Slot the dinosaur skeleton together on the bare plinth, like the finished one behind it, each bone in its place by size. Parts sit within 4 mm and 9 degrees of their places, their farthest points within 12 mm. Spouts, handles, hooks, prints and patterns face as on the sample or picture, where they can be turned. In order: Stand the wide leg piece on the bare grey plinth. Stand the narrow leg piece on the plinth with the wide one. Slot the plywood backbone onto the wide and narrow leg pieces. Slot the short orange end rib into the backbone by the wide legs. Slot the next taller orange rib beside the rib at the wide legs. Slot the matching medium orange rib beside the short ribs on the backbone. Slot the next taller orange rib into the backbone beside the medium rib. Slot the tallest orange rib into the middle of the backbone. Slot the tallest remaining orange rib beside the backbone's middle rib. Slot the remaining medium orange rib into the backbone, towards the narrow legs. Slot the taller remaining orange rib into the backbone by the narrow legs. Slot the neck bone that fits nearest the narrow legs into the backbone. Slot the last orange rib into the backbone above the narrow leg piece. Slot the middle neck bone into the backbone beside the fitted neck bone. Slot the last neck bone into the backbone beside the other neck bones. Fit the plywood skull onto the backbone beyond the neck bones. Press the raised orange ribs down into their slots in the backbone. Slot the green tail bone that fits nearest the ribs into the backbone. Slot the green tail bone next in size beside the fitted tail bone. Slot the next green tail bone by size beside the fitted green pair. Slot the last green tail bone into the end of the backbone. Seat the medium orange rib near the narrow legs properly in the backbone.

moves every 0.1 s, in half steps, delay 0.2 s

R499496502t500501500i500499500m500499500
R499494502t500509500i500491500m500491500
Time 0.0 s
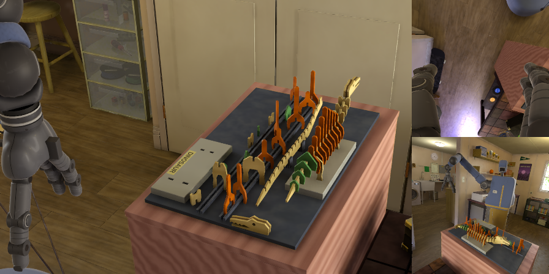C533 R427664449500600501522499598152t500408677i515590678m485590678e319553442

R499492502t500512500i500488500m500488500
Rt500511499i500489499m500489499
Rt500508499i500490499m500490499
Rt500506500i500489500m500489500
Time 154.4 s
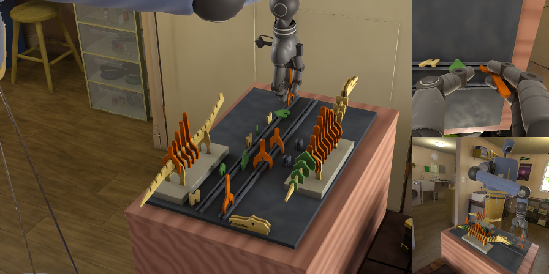C533 R546717647504600508551491586021t500477677i515521678m485521678e499605545

R501492512499504496500
R502490516498508492500
R505490517497512488500
R504490515496516485500
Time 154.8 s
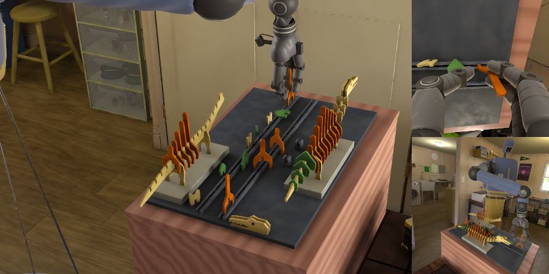C533 R547716649507599507553490584021t500477677i515521678m485521678e499604546

R503492512495522481500e503484524
R504494507494524477500e504472528
R504494505493526475500e502478531
R499496502494526477500
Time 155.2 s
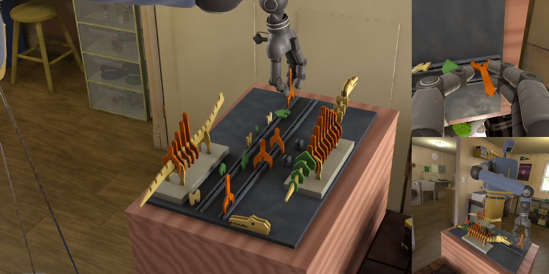C533 R549715651522598501564485575021t500477677i515521678m485521678e499600551

R496498501494526477500e500490546
R492500502494524479500e501476554
R493498504495520481500e499472556
R495496504494514487500e499474548
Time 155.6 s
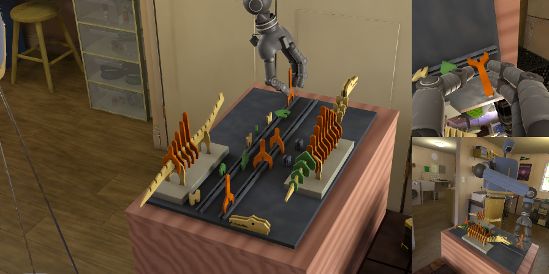C533 R550715651537592491574476563021t500477677i515521678m485521678e500596559

R495498504496508493500e499482534
R496498501499504496500
hold
hold
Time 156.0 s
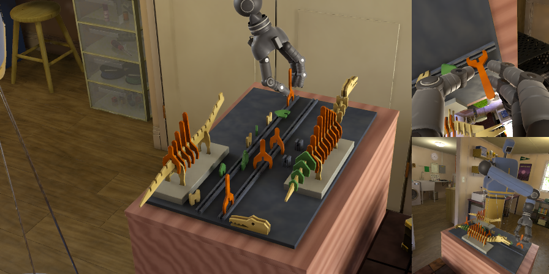C533 R549715651543589486577472557021t500477677i515521678m485521678e500591566

hold
hold
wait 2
R497498503
hold
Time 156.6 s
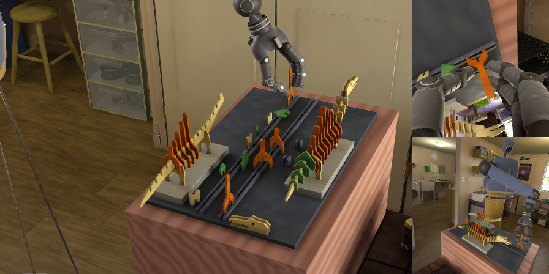C533 R549715651543589486577472557021t500477677i515521678m485521678e500591566

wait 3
R496496499t500504500i500496500m500496500
R496496499498500501500t500505500i500495500m500495500
Rt500505500i500495500m500495500
Rt500505500i500495500m500495500
Rt500505500i500495500m500495500
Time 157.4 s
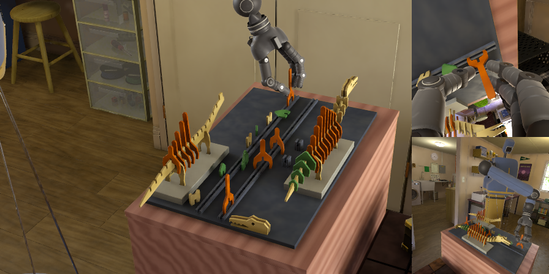C533 R549715651542589486577473558014t500481677i515518678m485517678e499591566

Rt500505500i500495500m500495500
Rt500502500i500498500m500495500
Rt500500499i500500499m500495500
Rt500503499i500497499m500499500
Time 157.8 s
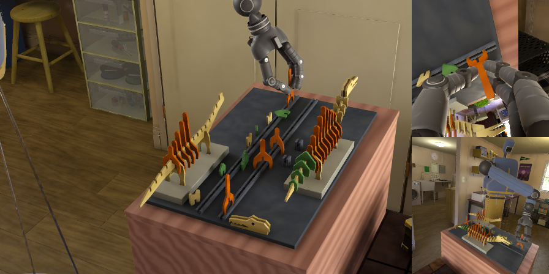C533 R549715651542589485577473558004t500486677i515514679m485512678e499591566

Rt500506497i500494498m500498498
Rt500509497i500492498m500496498
Rt500509497i500491497m500496498
hold
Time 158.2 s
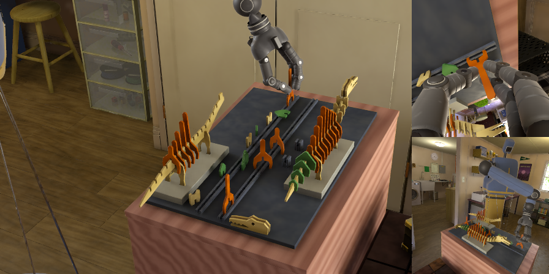C533 R549715651542589485577473558001t500487676i515514678m485508677e499591566

Ri500490496
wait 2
R498490501
R498482501
R499478502e502482499
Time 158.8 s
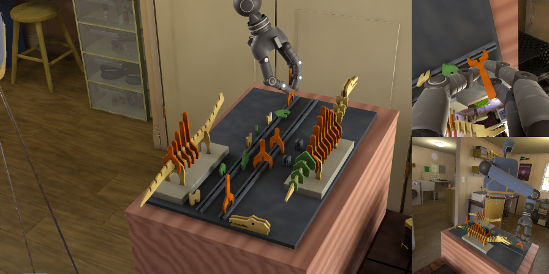C533 R549715651542589485577473558000t500488676i515514679m485505676e499591566

R496474501e502468506
R491460496500496500500e502450499
R485444490500492500500
R472426473500482500500
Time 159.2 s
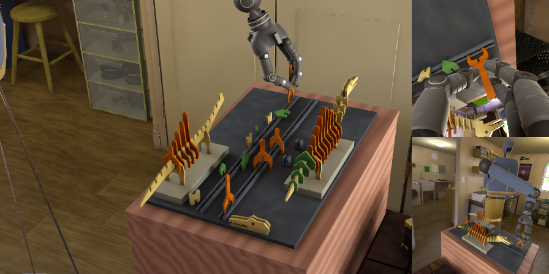C533 R549710651543589486577473558000t500489676i515514679m485505676e500583566

R456414454500472500500e501438406
R440410434501462502500e494430377
R425414419499454502500e485436350
R422432416499450502500e476458342
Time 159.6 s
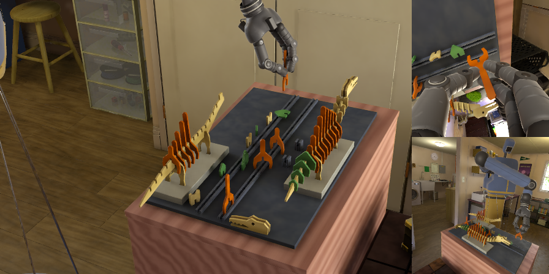C533 R542694643545589493566472570000t500489676i515514679m485505676e500569546

R423450418499450502500e468474343
R429470426498454501500e465498352
R437484432498458501500e461518361
R441492438499460502500
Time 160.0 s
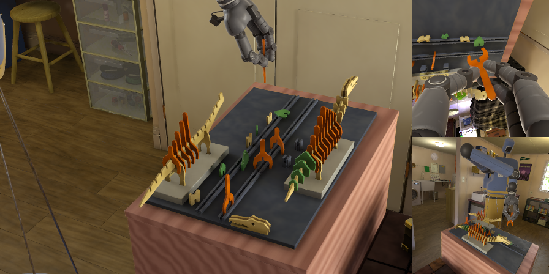C533 R525681625544589510536473589000t500489676i515514679m485505676e493562514

R437494432499458502500
R431496426500454500500
R428498421500452500500e418528349
R428498421499452502500e410526357
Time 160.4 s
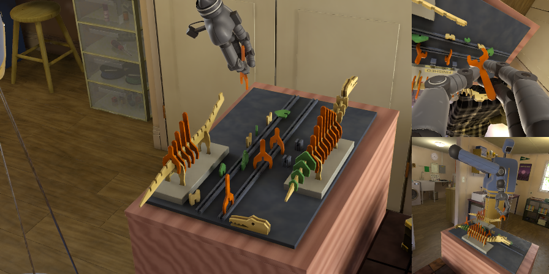C533 R512679610539589522506474596000t500489676i515514679m485505676e482566484

R428500422499452502500e401532364
R426510421498450501500e392536368
R428520422500450500500e390536383
R440538434501458502500
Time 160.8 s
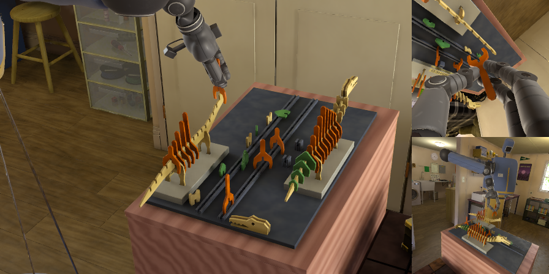C533 R496680592528590534471474592000t500489676i515514679m485505676e462572456

R452554447499468502500
R470558469498480501500
R486556485500488500500
R492542494
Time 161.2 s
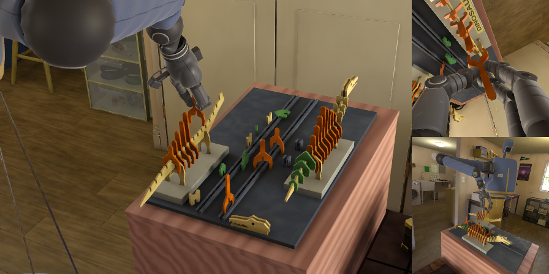C533 R484689579517590541446474580000t500489676i515514679m485505676e449580443

R495524497
R496508501
hold
hold
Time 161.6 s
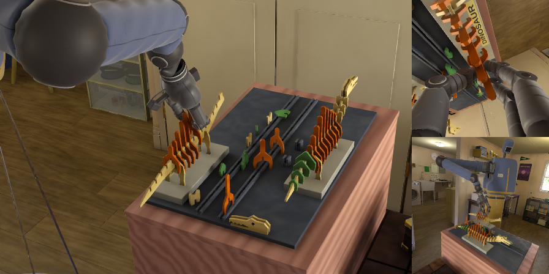C533 R483697577516590542443474578000t500489676i515514679m485505676e448583442

hold
R496502501498502499500
R496506501496504499500
R496508501498504499500e502500501
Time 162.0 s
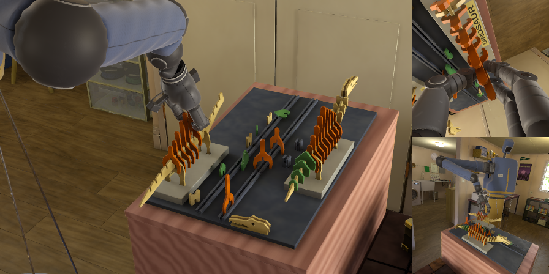C533 R483698577517590541444475579000t500489676i515514679m485505676e448583442

R498506501e497500497
R498506501e496502495
R496508501i500489496
R498510501
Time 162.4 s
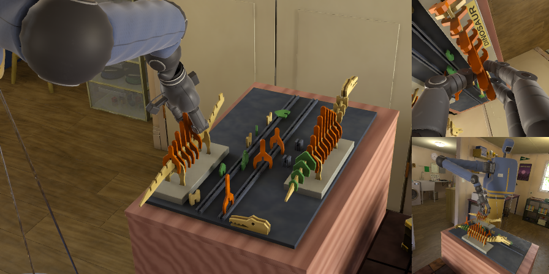C533 R483700577518590540445476580000t500489676i515514678m485505676e449583443

R499512502
R499510502
R499510502
R499512502
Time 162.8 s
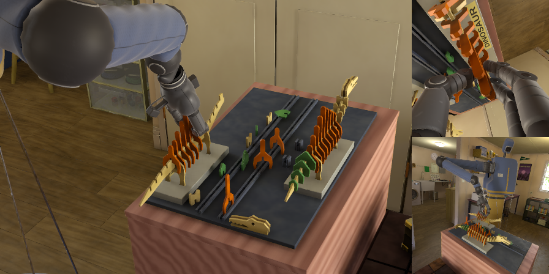C533 R483702577518590540445476580000t500489676i515514678m485505676e450584444

R498512501
R496510501
R496510501
R499512502500498500500
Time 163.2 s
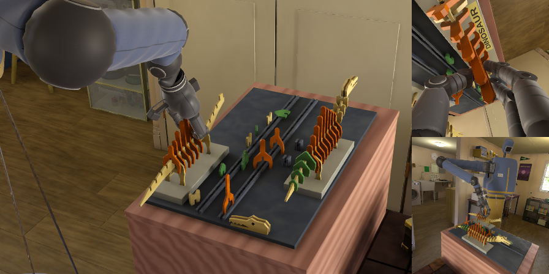C533 R483704577518590540445476580000t500489676i515514678m485505676e450585444

R499512502500496500500
hold
R497496503500502500500t500505499
hold
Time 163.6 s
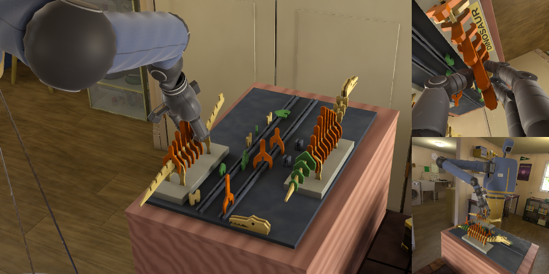C533 R483705577517590540444476579000t500489676i515515679m485505676e450585444

hold
hold
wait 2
Rt500503499i500494498
Rt500501500i500500501
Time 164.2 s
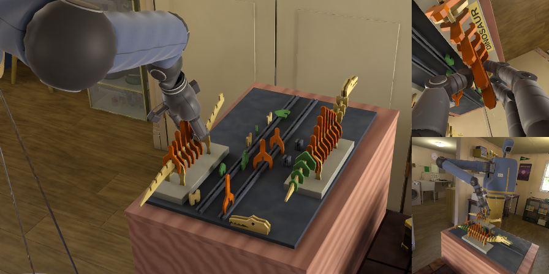C533 R483705577518590540445476580000t500489677i515514679m485505676e450585444

Rt500498500i500501500m500502500
Rt500497500i500502499m500503500
R496498501t500496499i500503499m500505500
Rt500494500i500505500m500507501
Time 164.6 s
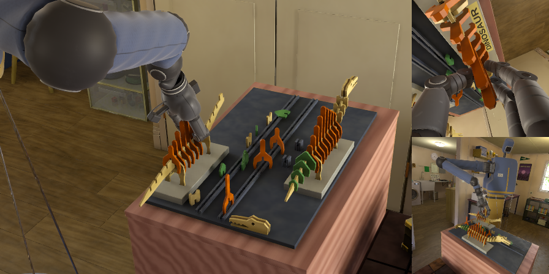C533 R483705577518590540444475579002t500487677i515516679m485506676e450585444

Rt500495500i500503500m500508502
Rt500497500i500499500
Rm500504501
Rm500503501
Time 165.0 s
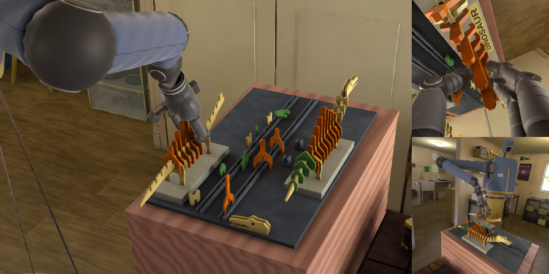C533 R483705577518590540444475579013t500481677i515519679m485514677e450585444

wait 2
R499494502
R498486501
R496470501t500497500i500503500m500504500
R497452503
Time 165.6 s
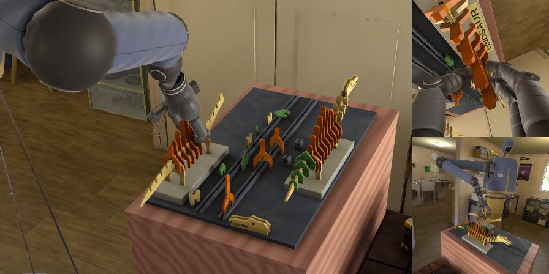C533 R483704577517590540444475579014t500481677i515517679m485517678e450585443

R499436502
R499424498498496501500m500501500
R504422491498488501500e477468484
R507432481499478502500e469472478
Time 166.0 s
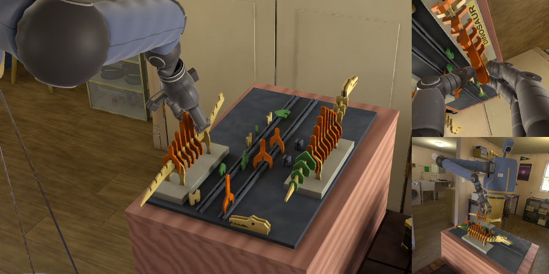C533 R483693577518590540444476579020t500478677i515520679m485521678e447581441

R513448471499466502500e467486478
R518468460497456503500e474490482
R522482452497448503500e482492488
R523494450496444501500e496490499
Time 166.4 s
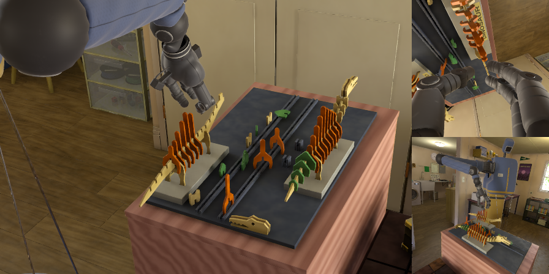C533 R485680572508591542429476567020t500478677i515520679m485521678e441576437

R523498450494440502500
R523496450494440502500
R523498448494440502500
R521498448494442500500
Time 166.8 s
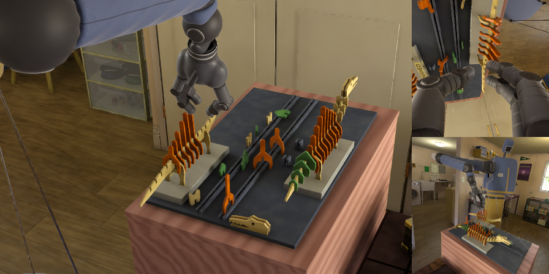C533 R491679560489592539408476531020t500478677i515520679m485521678e443573438

R521498450494440500500e540476532
R521500450494440500500e544472538
R522508452493442498500e545476541
R521522455495446497500e542482540
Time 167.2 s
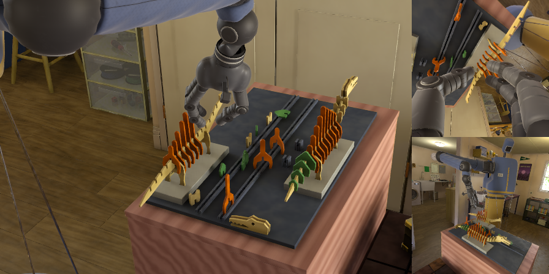C533 R496679548474592528404476488020t500478677i515520679m485521678e450569445

R516542460495454497500
R510558470495464497500
R505566480496474499500
R503562489496486499500
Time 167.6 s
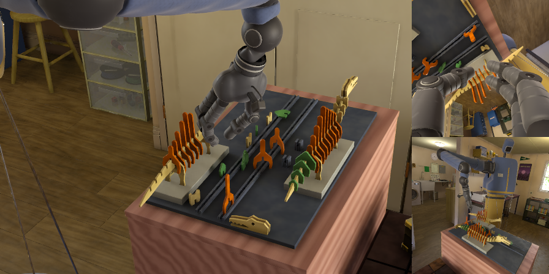C533 R500686538467593515414477454020t500478677i515520679m485521678e458567452

R499546496
R498528501
R496514501
hold
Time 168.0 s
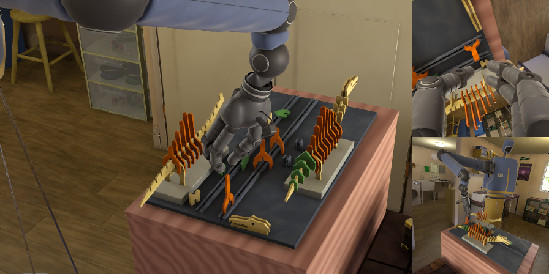C533 R501699535465593510419476446020t500478677i515520679m485521678e462571455

hold
hold
R499502502502498499500
R501508504e505500505
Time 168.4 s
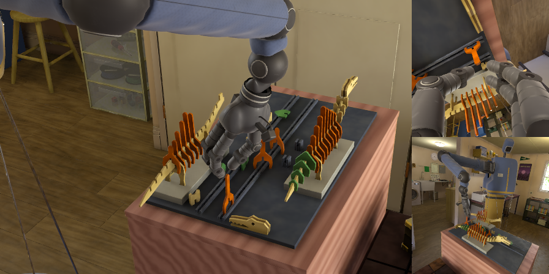C533 R501700535466594510419476446020t500478677i515520679m485521678e462571455

R501516504499498498500
R501524502
R499534502
R496540501
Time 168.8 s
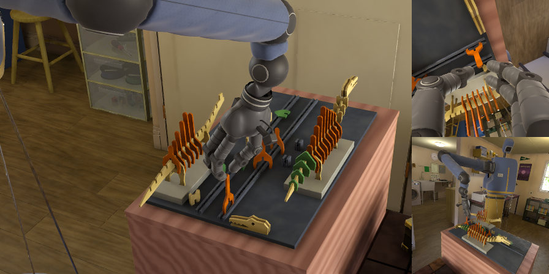C533 R502704536466594510420477445020t500478677i515520679m485521678e463572457

R498538501
R498530501
R499518502
R497508503
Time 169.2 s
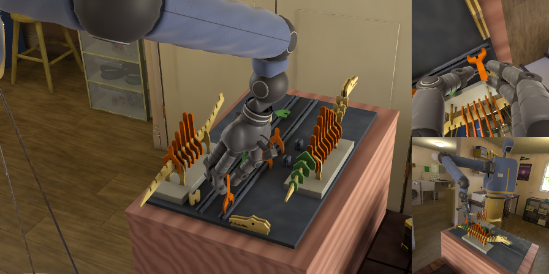C533 R502713536466594510420477445020t500478677i515520679m485521678e465576459

R496502501
hold
hold
hold
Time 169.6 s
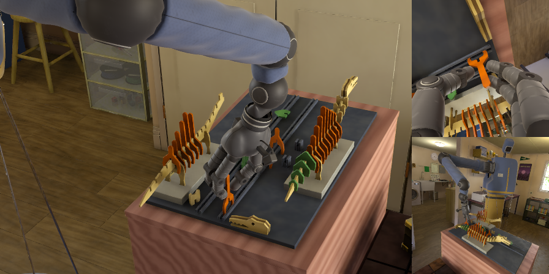C533 R502715536467594510420477445020t500478677i515520679m485521678e465577459

hold
R499496502
R499496502500498500500t500504500i500495499m500496500
Rt500505500i500494499m500495500
R499496502500500500500t500505500i500494500m500495500
Rt500505500i500495500m500495500
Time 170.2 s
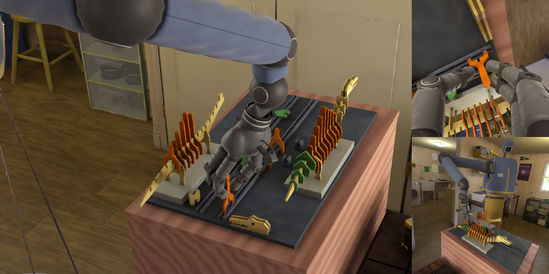C533 R502715536466594510420477444014t500481677i515517678m485518678e465577459

Rt500505500i500495500m500495500
Rt500505500i500495500m500495500
Rt500499500i500499500m500494500
Rm500495500
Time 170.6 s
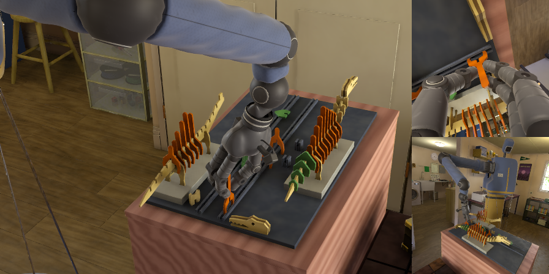C533 R502714536466594510420477445005t500486677i515513679m485512678e465577459

Rt500505498i500495498m500498499
Rt500509497i500493498m500498498
Rt500511496i500492497m500497497
Ri500491496m500497498
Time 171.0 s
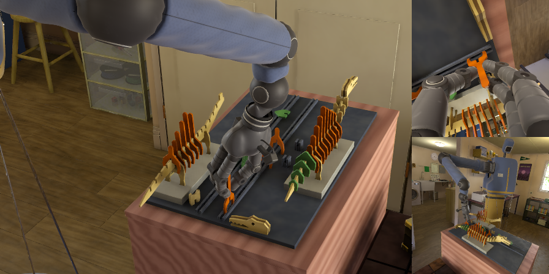C533 R502714536466594510420477445001t500487676i515513679m485507677e465577459

Ri500490496
Rt500507497i500489496
hold
R496496501
R496490501
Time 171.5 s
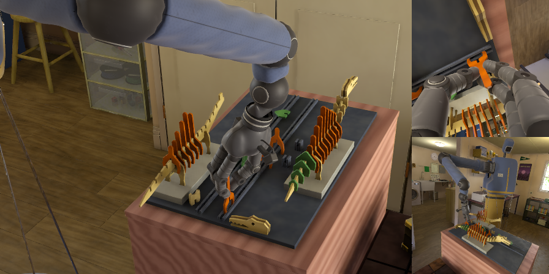C533 R502714536466594510420477445000t500488676i515514679m485505675e465577459

R498482501
R498478501e501486502
R497474503e501486502
R495460505500502500500
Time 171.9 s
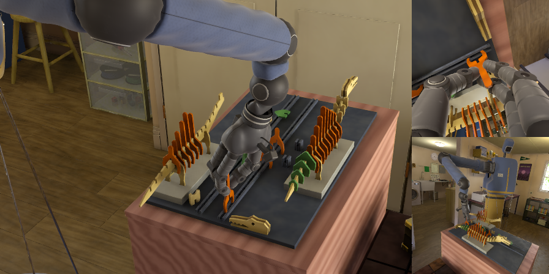C533 R502712536466594510420477445000t500488676i515514679m485505675e465575458

R494444508500508500500
R492424517500516500500
R489408528501526502500
R482402540499540502500e469480471
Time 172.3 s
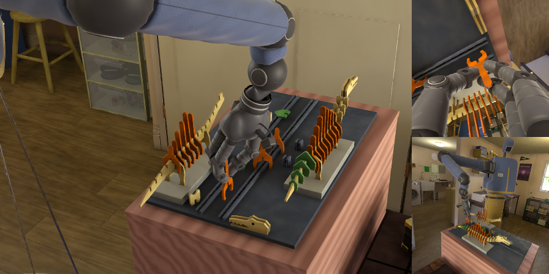C533 R501700538468594513416478450000t500488676i515514679m485505675e461572455

R479404552499550502500e467482470
R477410558501556504500e464494467
R476422563501560504500e467498470
R476442561501560504500e469502471
